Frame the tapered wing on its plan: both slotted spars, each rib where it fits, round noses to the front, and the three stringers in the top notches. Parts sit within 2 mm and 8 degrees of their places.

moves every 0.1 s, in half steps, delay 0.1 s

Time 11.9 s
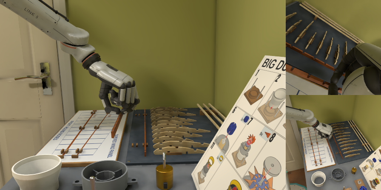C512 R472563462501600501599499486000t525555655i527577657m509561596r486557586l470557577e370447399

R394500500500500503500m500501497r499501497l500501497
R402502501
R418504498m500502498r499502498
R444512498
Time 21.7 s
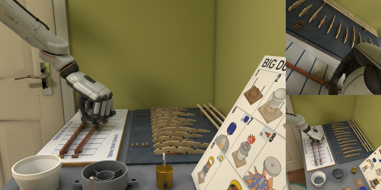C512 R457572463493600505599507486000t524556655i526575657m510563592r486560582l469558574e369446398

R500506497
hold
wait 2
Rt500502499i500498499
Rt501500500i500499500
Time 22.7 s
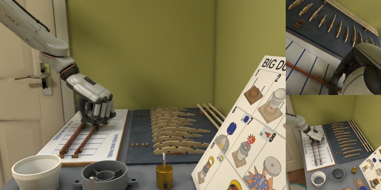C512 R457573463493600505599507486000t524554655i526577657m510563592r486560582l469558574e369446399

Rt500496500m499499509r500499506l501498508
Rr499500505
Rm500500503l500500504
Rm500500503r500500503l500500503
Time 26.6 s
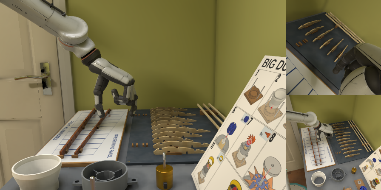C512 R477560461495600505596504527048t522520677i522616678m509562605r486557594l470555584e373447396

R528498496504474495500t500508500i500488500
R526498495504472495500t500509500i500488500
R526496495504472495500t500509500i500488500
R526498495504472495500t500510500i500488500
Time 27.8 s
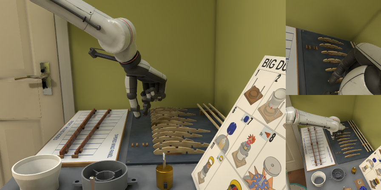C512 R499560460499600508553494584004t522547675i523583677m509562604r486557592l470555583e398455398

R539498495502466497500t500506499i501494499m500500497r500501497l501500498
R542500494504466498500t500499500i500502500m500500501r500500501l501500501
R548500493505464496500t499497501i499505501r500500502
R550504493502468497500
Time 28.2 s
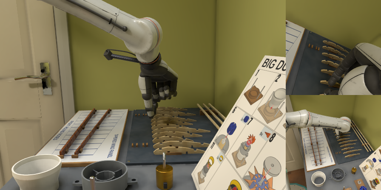C512 R508560459500600510528491596002t522549675i523582677m509562604r486557592l470556584e412465398

R552508494501476498500
R544516495503486500500
R526522495
R510520497501500498500
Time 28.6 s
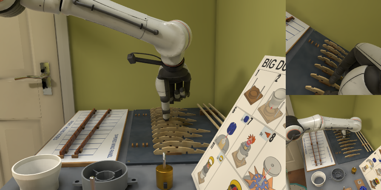C512 R519563458499599511512490599007t521545677i522586678m509562606r486557594l470556585e423476399

R500508500
hold
hold
hold
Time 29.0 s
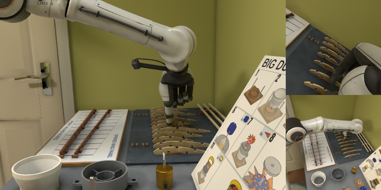C512 R520565458500599511512489599007t521545677i522586678m509562606r486557594l470556585e424476399

R498510499t500506500i500496500
R501522498
R501524498t500506500i500495500
R498514499t500505500i500495500
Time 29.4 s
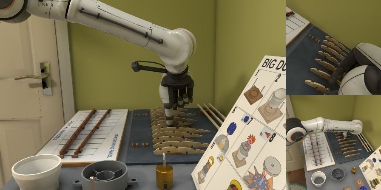C512 R520568458500599511512489599001t521551677i522583678m509562605r486557594l470556585e425477399

R496506499t500505500i501495500
Rt500505500i501495500
R498498499t500505500i500495500
Rt500502499i500498499
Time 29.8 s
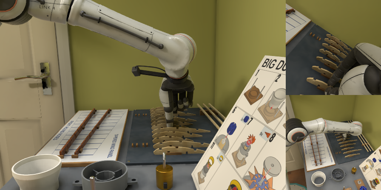C512 R520570458500599511512489599000t521554677i523578679m509562605r486557594l470556585e425477399

Rt501505498i501495498m500500498r500500498l500500498
R498498499t501509497i501493497m500499495r500500496l500500496
R498486499r500500496l501500496
R497470498m500500495r500500496l501501496
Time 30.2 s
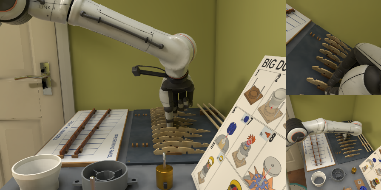C512 R520569458500599511512489599000t521555677i523576678m509562602r486557591l470556582e424477399

R485456494m501500495r500500496l501501496
R465454486r500500496
R439464474m500500496r500501496l500501497
R420480467m500500496r500501496l500501497
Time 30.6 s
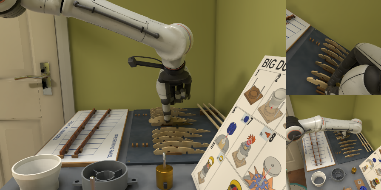C512 R515561456501599511512489599000t521556677i523577678m509561597r486557586l470557578e417468397

R409492461
R407498460m500500496r499501496l500501497
R407500460
R408498463m500501497r499502498l500501498
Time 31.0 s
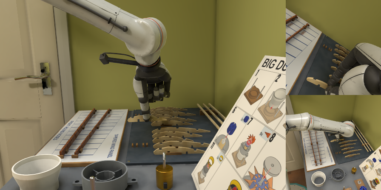C512 R495560448501599511513488599000t521556677i523577678m509562592r486558581l469558574e400456393

R406498462
R406498459m500502498r500502499
R409500461
R411500462
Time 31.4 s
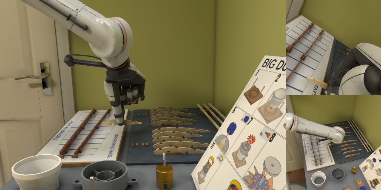C512 R475560440502599511513488599000t521556677i523577678m509564589r486560580l469559573e383449389

R411500462
R412502464
R426506469
R447510477
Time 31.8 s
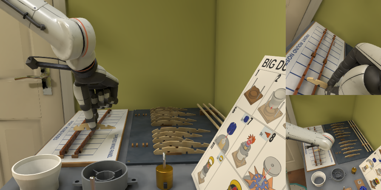C512 R456560432502599512513488599000t521556677i523577678m509564589r486560580l469559573e368445387

R468516486
R483518492
R495512496
hold
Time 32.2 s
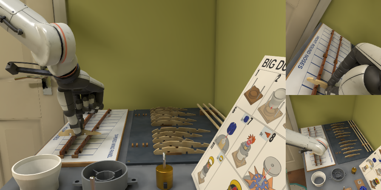C512 R450563429501599511512489599000t521556677i523577678m509564589r486560580l469559573e366445387

R501500498499498502500
hold
hold
hold
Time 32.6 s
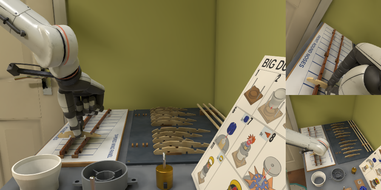C512 R450564429500599510511490599000t521556677i523577678m509564589r486560580l469559573e367445387

hold
R499500502
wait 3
R500500497
R501502496
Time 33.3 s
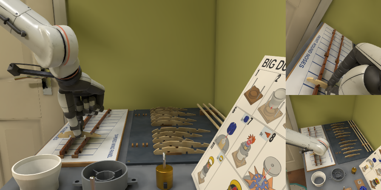C512 R450564429500599511511490599000t521556677i523577678m509564589r486560580l469559573e367445387

R499504494502502501500
R500508497
R498510499500500500500
R498510499
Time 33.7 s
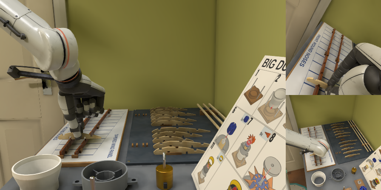C512 R450566429499599511512489599000t521556677i523577678m509564589r486560580l469559573e368445387

R498510499
R498510499
R500508500
R500508500
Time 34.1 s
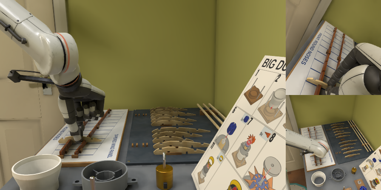C512 R450568429499599511512489599000t521556677i523577678m509564589r486560580l469559573e370446387

R498506499
R498504499
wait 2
Rt500504499i500497499
Rt500499500i500499500
Ri500501500
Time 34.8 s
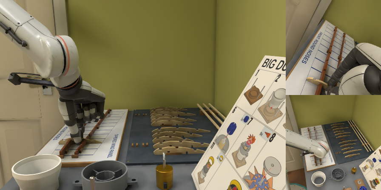C512 R450569429499599511512489599000t521556677i523577678m509564589r486560580l469559573e371446387

Rt500498500i500502500
Rt500498500i500503500
Rt500497500i499503500
Rt501491500i499508500m500497504r500499502l500499502
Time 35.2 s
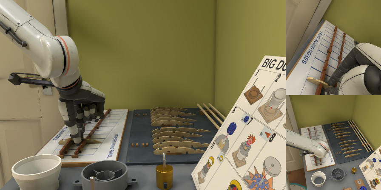C512 R450569429499599511512489599000t521553677i523579678m509564589r486560580l469559573e371446387

Rt501490500m500499505r500497509l501497508
Rt500491499i499506500m500499510l500499506
Rt500494500m500500506r500499504l500499503
Rt500496500m500497507r500500503l500500502
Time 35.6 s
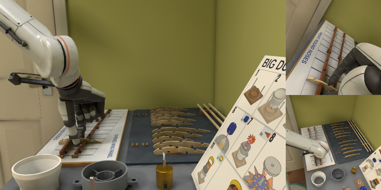C512 R450569429499599511512489599009t521544676i522587678m509562597r486557588l469557579e371446387

Rt500499500m499498505r500500503
R498490499l501500502
R501474498t500500501m500501503r500500503l501500502
R517460498t500502501m500501502r500500503l500500502
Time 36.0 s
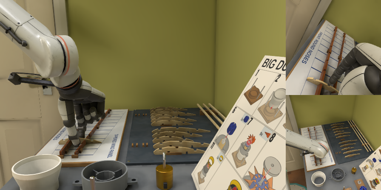C512 R450568429499599511512489599010t521543676i522587678m509560603r486557591l469557581e369445387

R544456498500500503500t500503500m500501502l500500502
R568468499501500508500t500503500m500501502l500499502
R591486499500500510500i501500500m499501501l501499501
R600498498499500512500l501499501
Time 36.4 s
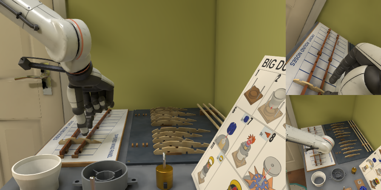C512 R462560429496599511512489599008t522545677i522587678m509561605r486557594l469556584e380448387

R600500498500500513500
R600500498502500511500
R602500497502500511500
R601500499500500510500
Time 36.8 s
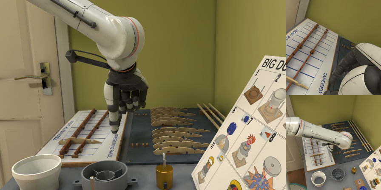C512 R484560428485598511513491599007t522546677i523587678m508562605r486557594l470555584e404458387

R601500499500502510500
R592500497501502508500
R585500497501500506500
R578502499499500504500
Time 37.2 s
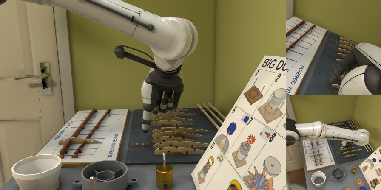C512 R505560428476596511513492599007t522546677i523587678m508562605r486557594l470555584e424475387

R566508500
R551516499500502500500
R528520499501502498500
R511522498
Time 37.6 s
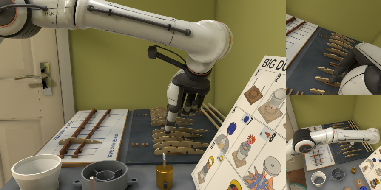C512 R518563428473596510514493599007t522546677i523587678m508562605r486557594l470555584e434490387

hold
R498502499
hold
R499498502
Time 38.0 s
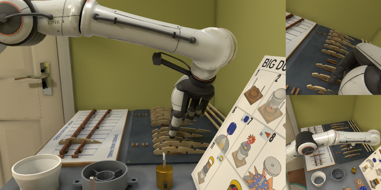C512 R519565428474596511514493599007t522546677i523587678m508562605r486557594l470555584e434490387

R499498502t500503500i500498500
R500510500t500505500i500495500
R498522499t500505500
R498522499t500505500i500495500m501500500
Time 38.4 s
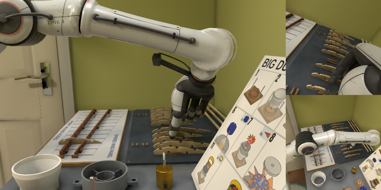C512 R520567428474596511514493599002t522549677i523584678m508562605r486557594l470555584e435491387

R497514500t500505500i500495500
R498506499t500505500i500495500
R498502499t499505500i500495500
Rt499505500i500495500
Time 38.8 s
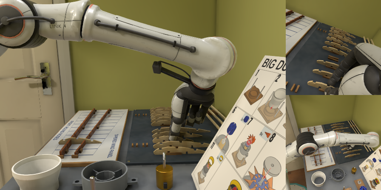C512 R519570428474596511514493599000t522554677i523578678m509562605r486557594l470555584e435491387

Rt499503499i500497499
Rt500506497i501494497m500500497r500500497l500500498
R497498500t500508497i501493497m500499495r500500496l501500496
R497486500t500508497r500500496l501501496
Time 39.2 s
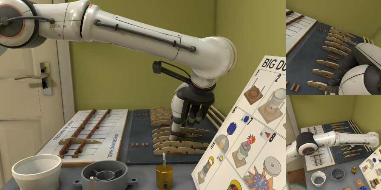C512 R519570428474596511514493599000t522555677i523576678m509562604r486557592l470555583e435491387

R496470499t500509498i501493498m500500495r500500496l501501496
R480456497t501506498i501495498m500500495r500500496l501501496
R456450495t500504499i500496499r500500496l500501497
R432464491m500501497r499501497
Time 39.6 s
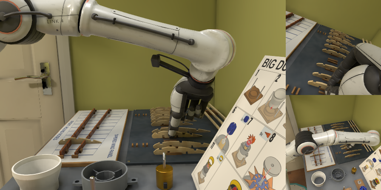C512 R517563428474596511514493599000t522556677i523577678m509561597r486557587l470557578e430483386

R414484488t500505499i501495499r499502498
R404494488t501506498i501494498m500501498l500500499
R397496487t501507498i501493498m500501498r500502498l500501499
R395496486t501508497m500501497r500501497l500501498
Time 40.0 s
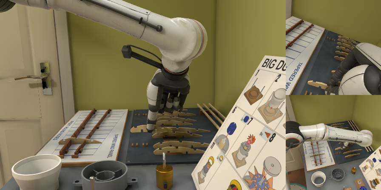C512 R498560425475596511515492599000t522556677i523577678m509563595r486558584l469557576e414466385

R395498486i501492497m500501497r500501497l500501497
R395498486m500500497r500501497
R395498486m500500497
R398498485t501508498i501493498r500502498l501501499
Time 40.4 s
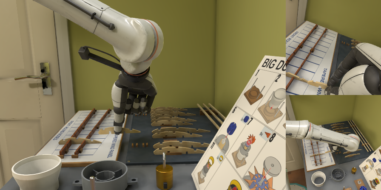C512 R475560422476596511515492599000t522556676i523576678m509564591r486560581l469559573e397454385

R398500485
R413504489
R432508491
R455514493
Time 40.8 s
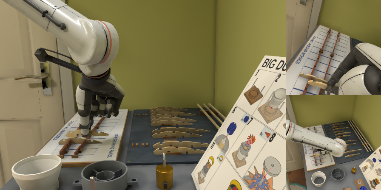C512 R455561420476596511515492599000t522556677i523576678m509564589r486561580l469560573e382448385

R475518496
R491514498t501507498i501494498
R498506499t501504499i501496499m500500501r499499501l500499501
Rm500499504r500499503l501498502
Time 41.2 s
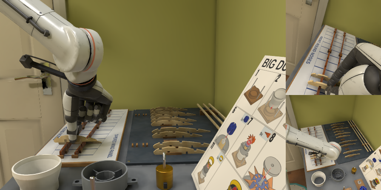C512 R450564419474596511514493599000t522556677i523577678m509564589r486561580l469560573e382448385

Rm500499505r500498504l501498503
Rm500499505l501499503
R501500498500498500500
R501504498503496500500r500500502l500500502
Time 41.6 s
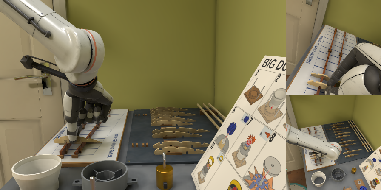C512 R450564419474596511514493599000t522555677i523577679m509562595r486559584l470557576e382448384

R500506497
R500508497502500501500
R498510499
R498510499
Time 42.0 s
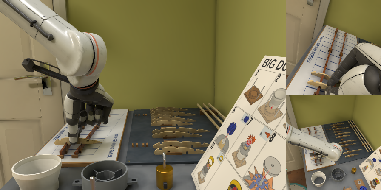C512 R451566419474596512513491599000t522555677i523577679m509562596r486559586l469557578e385449384

R498510499
R498510499
R497508500
R500508500
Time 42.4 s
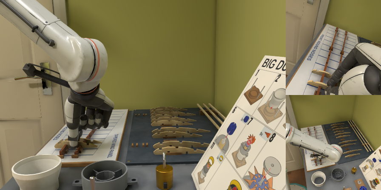C512 R450568419473596512513491599000t522555677i523577679m509562596r486559586l469557578e386449384

R500506500
hold
hold
Rt500503499i500498499m500500501
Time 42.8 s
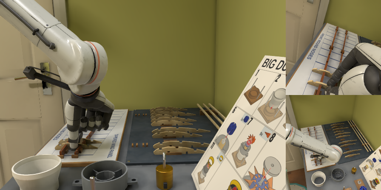C512 R451569419474596512513491599000t522555677i523577679m509562596r486559586l469557578e387450384

Rt500501500i500499500m500500501
Rt500499500i500501500m500500499
Rt500498500i500501500m500500499
Rt500497500i500502500
Rt500497500i500503500
Rt500492500i499508500m500500503r500499502l500499502
Rt499489500i499508500m500498505r500500503l501498504
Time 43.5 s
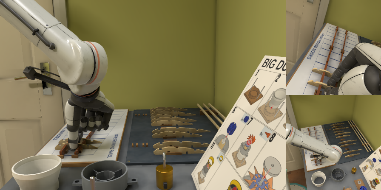C512 R451569419474596512513491599000t522553677i523580679m509562595r486559586l469557578e387450384

Rt499489500m500498505r500500503l501498504
Rt498491500i499503500m500499505r500500503l501499503
Rr500500503l500500503
Rm499501503r499500503
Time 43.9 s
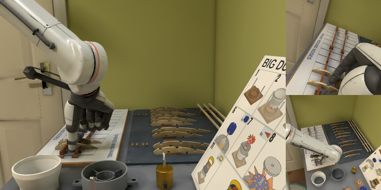C512 R451569419474596512513491599009t522543676i522587679m509560602r486559590l470555582e386450384

R498494499m499501502r500499502
R498476499t499498501m499501502r500499502l501500501
R512460497t500502500
R539456492501500496500t500505500r500499501
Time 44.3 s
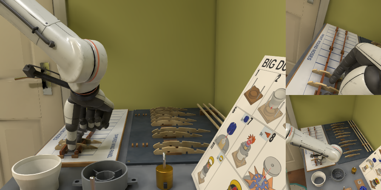C512 R451566419474596512513491599013t521540677i522587679m509562605r486558593l470555584e384449384

R566464490499500494500
R585480487499500492500t500503500
R596492485498500489500t500502500
R598498484500502487500
